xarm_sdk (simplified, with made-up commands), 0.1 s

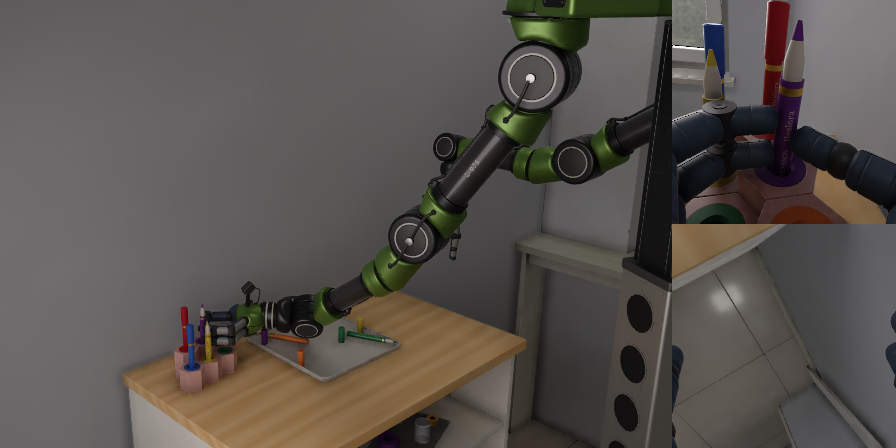R 640 131 150, 28 15 -95, 95 10 30, 126, tips 0 -75 146, 12 73 147, -12 73 147. L 394 781 86, -36 93 1, 93 36 2, 7, tips 0 12 128, 12 -11 130, -12 -12 131. Base. Camera -1053 940 781, 91 -28 -31, -30 -96 1
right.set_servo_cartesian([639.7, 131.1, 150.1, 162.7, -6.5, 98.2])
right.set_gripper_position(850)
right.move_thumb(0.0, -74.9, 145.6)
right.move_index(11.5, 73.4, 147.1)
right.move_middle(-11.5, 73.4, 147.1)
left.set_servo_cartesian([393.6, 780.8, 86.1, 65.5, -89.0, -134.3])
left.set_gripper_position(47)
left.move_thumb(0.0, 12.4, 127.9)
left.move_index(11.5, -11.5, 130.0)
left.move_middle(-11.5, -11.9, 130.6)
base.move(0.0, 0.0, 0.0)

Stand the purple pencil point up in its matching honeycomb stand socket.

right.set_servo_cartesian([639.6, 131.0, 150.2, 162.7, -6.5, 98.2])
right.move_thumb(0.0, -74.7, 145.8)
right.move_index(11.5, 73.3, 146.9)
right.move_middle(-11.5, 73.3, 146.9)
left.set_servo_cartesian([393.4, 780.9, 86.1, 65.1, -89.0, -134.0])
left.set_gripper_position(25)
left.move_thumb(0.0, 11.4, 127.9)
left.move_index(11.5, -9.7, 129.2)
left.move_middle(-11.5, -9.9, 129.3)
base.move(0.0, 0.1, 0.0)
